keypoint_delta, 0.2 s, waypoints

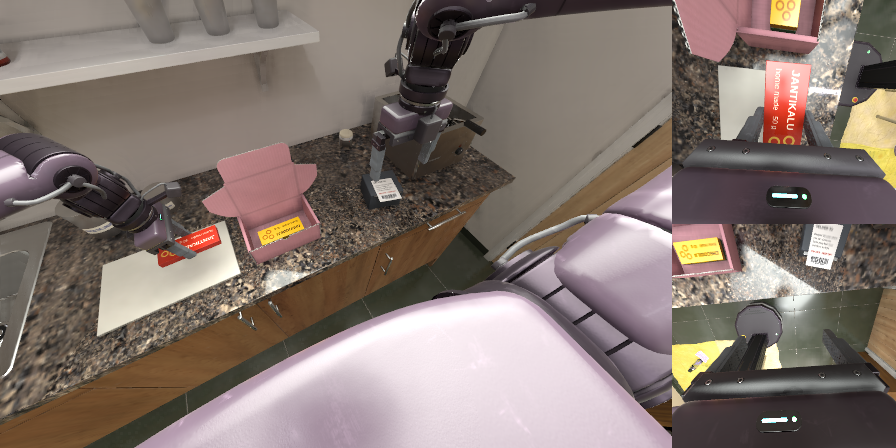R 131 297 361, 0 100 0, 89 0 45, 110. L -368 481 286, 18 98 11, 49 1 -87, 55. Base. Camera 631, 0 81 59, 100 0 0

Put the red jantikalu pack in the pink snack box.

R501500501500501500500501500 L539490491500499502504501494 B500500500
